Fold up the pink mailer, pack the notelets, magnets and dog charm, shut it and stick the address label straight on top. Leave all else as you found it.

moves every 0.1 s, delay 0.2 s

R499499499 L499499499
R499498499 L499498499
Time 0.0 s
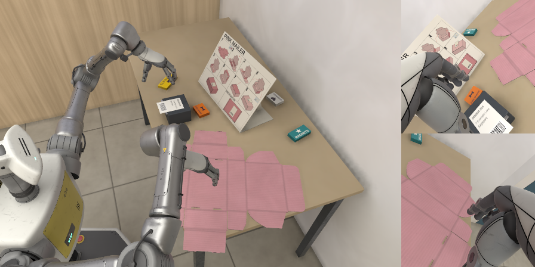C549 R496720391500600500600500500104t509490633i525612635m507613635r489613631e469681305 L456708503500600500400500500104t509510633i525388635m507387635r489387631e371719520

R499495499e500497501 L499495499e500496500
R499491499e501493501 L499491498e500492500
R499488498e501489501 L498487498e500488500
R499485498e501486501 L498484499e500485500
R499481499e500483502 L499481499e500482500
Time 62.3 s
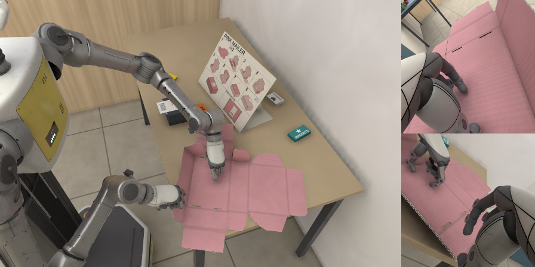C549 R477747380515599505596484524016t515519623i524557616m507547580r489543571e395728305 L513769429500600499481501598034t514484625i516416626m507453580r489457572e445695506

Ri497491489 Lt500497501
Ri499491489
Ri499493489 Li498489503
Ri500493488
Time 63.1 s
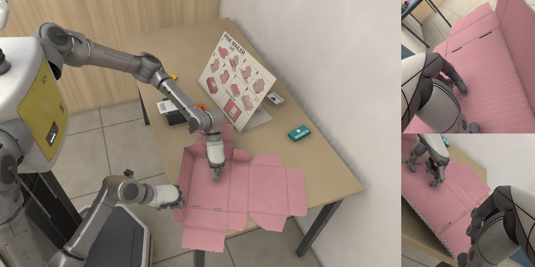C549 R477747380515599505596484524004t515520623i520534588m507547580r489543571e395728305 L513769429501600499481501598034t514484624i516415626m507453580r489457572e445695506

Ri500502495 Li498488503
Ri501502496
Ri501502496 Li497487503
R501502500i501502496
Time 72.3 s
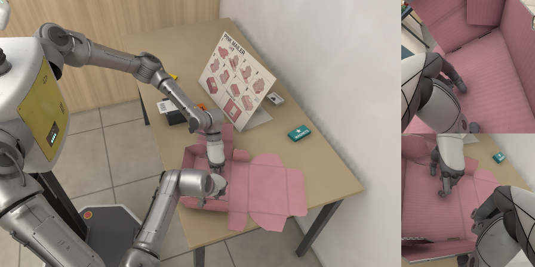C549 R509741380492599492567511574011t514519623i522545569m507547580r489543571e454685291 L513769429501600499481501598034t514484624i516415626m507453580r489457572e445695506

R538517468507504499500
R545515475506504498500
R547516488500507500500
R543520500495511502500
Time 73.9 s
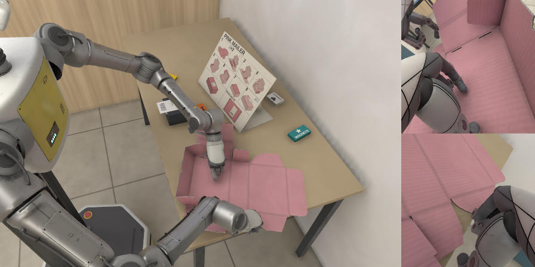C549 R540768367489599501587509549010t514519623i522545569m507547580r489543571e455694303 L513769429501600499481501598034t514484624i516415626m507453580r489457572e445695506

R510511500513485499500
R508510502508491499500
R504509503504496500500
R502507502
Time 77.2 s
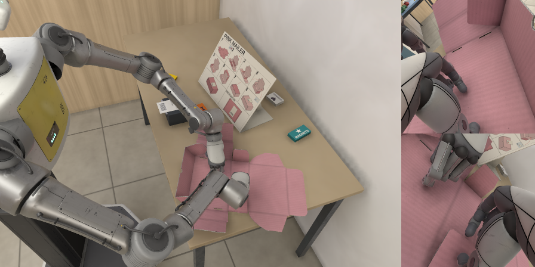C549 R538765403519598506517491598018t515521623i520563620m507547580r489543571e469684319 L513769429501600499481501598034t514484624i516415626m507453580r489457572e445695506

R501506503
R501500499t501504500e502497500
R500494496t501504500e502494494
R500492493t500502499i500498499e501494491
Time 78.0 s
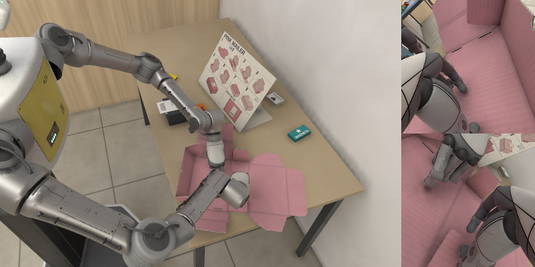C549 R538763402519598506515492599009t517531621i518567622m507547579r489543570e470682318 L513769429501600499482502598034t514484624i516415626m507453580r489457572e445695506

R499493481497499498500t500499501
R500496480497499499500
R501500480498499499500
R502501480498499499500
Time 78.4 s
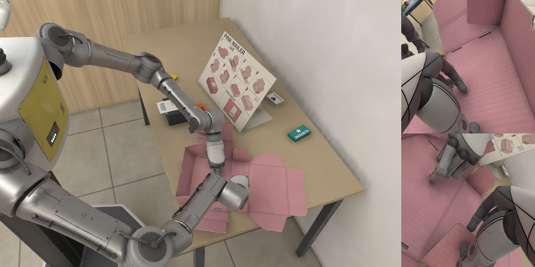C549 R537760393522598501513496599012t516531622i518571623m507547581r489543572e469679310 L513769429501600499481501598034t514484624i516415626m507453580r489457572e445695506

R502501481497499499500
R502502482 Lt499503502
R501501487499500500500
R501501492499500500500
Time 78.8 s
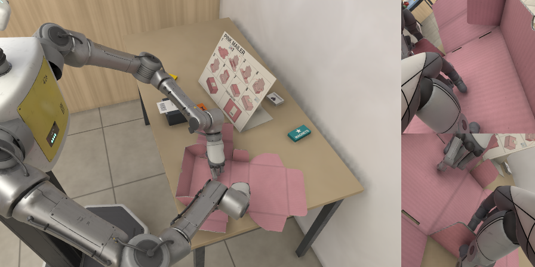C549 R538760386524597498512499599012t516531623i518571623m507547580r489543572e468677306 L513769429501600499481501598034t514484624i516415626m507453580r489457572e445695506

Li497484503
hold
hold
Rt501504499i500497500
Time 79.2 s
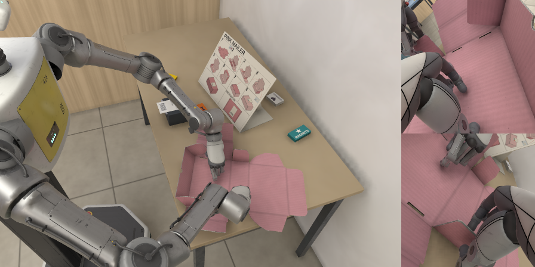C549 R538760383524597497512500599012t516531623i518571623m507547580r489543572e467677304 L513769429501600499481501598034t514484624i516415626m507453580r489457572e445695506

Rt501506499i500495500
Rt501505500
Rt501504500i501495500
Rt501504500i501495500
Rt501505500i501495500
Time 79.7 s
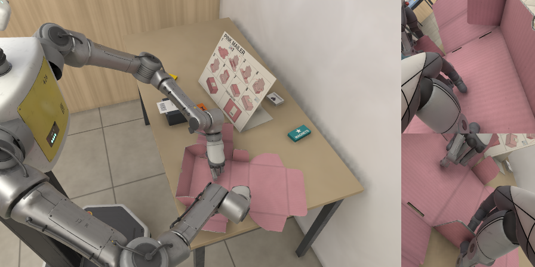C549 R538760383524597497512500599004t517536622i518566624m507547580r489543572e467677304 L513769429501600499481501598034t514484624i516415626m507453580r489457572e445695506

Rt501504500i500495500
Rt500501500i500495500
Rt500499500i500495500
Ri501495500
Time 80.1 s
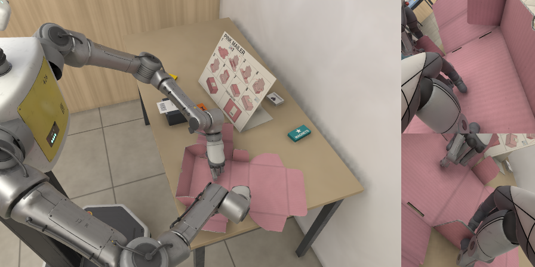C549 R538760383524597497512500599000t518540622i519561624m507547580r489543572e467677304 L513769429501600499481501598034t514484624i516415626m507453580r489457572e445695506

Rt501504499i501497498m500500499 Li497483503
Rt501514495i502489493m500500497r500500497
Rt503525488i504481485m500500496 Lt499502502
Rt504529485i506476482r500500497
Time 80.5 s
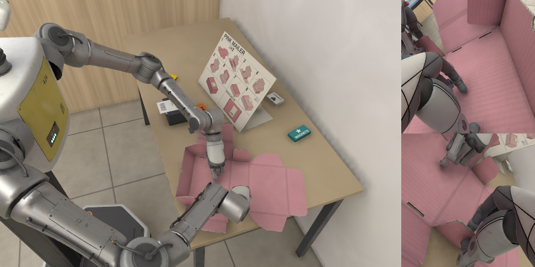C549 R538760383524597497512500599000t518540622i520557623m507547580r489543571e467677304 L513769429501600499481501598034t514484624i516415626m507453580r489457572e445695506

Rt503528485m500500497r500500497
Rt503528485m500500497r500500497
Rt503528485m500500497r500500497
Rt503528485m500500497r500501497
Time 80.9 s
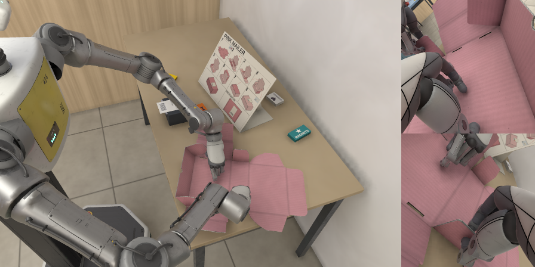C549 R538760383524597497511500599000t518542622i520556622m507548576r489543567e467677304 L513769429501600499481502598034t514484624i516415626m507453580r489457572e445695506

Rt503528485m500500497r500501497
R499500499499500499500t503528485m500500497r500501497 Li497483502
R494498499499499495500t503528485m500500497
R489496500499498492500t503527484i506475481m500500497r500501498e490504486
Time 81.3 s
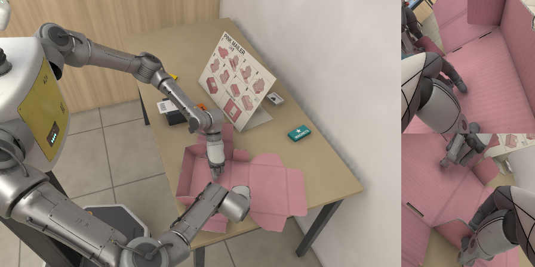C549 R538760383524597497511500599000t518543622i520556623m507548572r489544563e467677304 L513769429501600498481502598034t514484624i516415626m507453580r489457572e445695506

R484495501499498490500t503527484m500500497e485510483
R480496502499499489500t503527484m500501498r500502499e479520483
R479498503499501490500t503527484
R479500505499505492500t503527484
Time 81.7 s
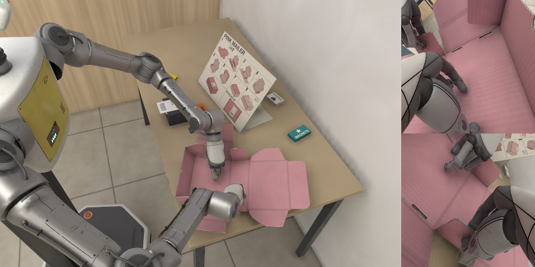C549 R533757384539592496509500600000t518543622i520557623m507548568r489546561e460681297 L513769429500600499481501598034t514484624i517415626m507453580r489457572e445695507

R479503506499509495500t503527484
R481506507500514498500t503527484
R483508509500518500500t503527484
R484511510500520501500t503527484
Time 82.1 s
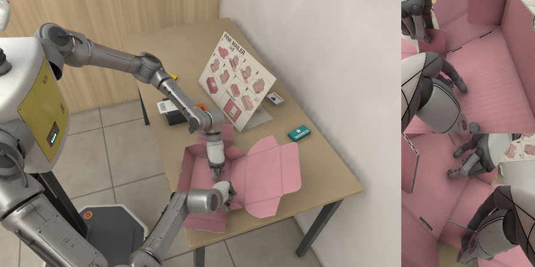C549 R526756386546588491519500598000t518543622i520557623m507549567r489547560e452692295 L513769429501600499482501598034t514484624i517415626m507453580r489457572e445695506

R487513511499521500500t503527485 Li496484503
R490514511499520500500t503527485
R492515510500517500500t503527485
R495515507500512500500t503527485
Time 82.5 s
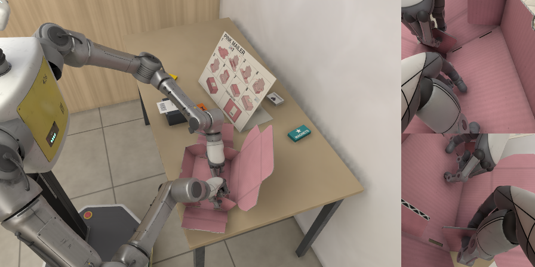C549 R520759390542588479546500589000t519543621i520557623m507549568r489547560e442708304 L513769429501600499482501598034t514484624i517415626m507453580r489457572e445695506

R496515504499507500500t503527485
R498515501t503527485 Li498488502
R500514499t503527485
R501513498t503528485 L497518500i498489502
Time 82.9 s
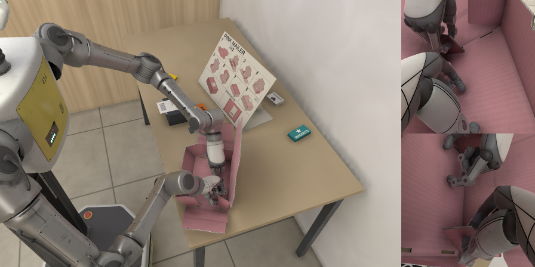C549 R517762393539588472559500581000t518543621i520557623m507549566r489547560e436716314 L513769429501600498481502598035t514483624i515411627m507453580r489457572e445695506

Rt503528485 L497519500i498490502
Rt503528485 Li499490503
Rt503528485 Li499491503
Rt503528485
Rt503528485 L501499500502500501500i499491502
Rt503528485 L499493501i499492502
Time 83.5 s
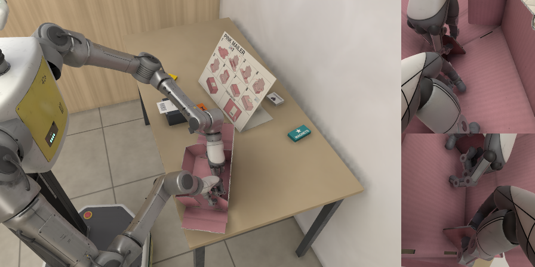C549 R517763393539588472559499581000t518543621i520556623m507550566r489547560e436717314 L513769429501600498481502598035t514484624i515412626m507453580r489457572e445695506

Rt503528485 L497486500502498501500t500500501i501498500
Rt504528486 L494476502501494501500t500499500i501508499
Rt504528486 L492467504501491500500t500498499i501509498
Rt504528486 L490460506501488500500
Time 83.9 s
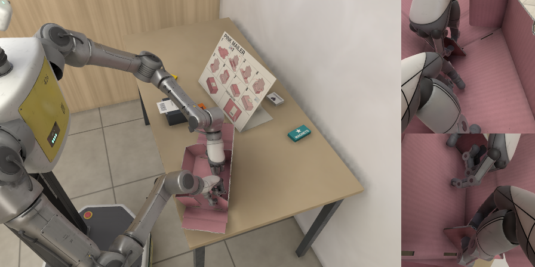C549 R517763393539588472559500581000t518542621i520556622m507550565r489547560e436717314 L513766430500600500480500598041t513486626i515405628m507453580r489457572e445694508

Rt504528486 L490456508500486501500i501503499
Rt504528486 L490456510499485501500
Rt504528486 L490461518498483501500
Rt504528486 L489470532495479502500
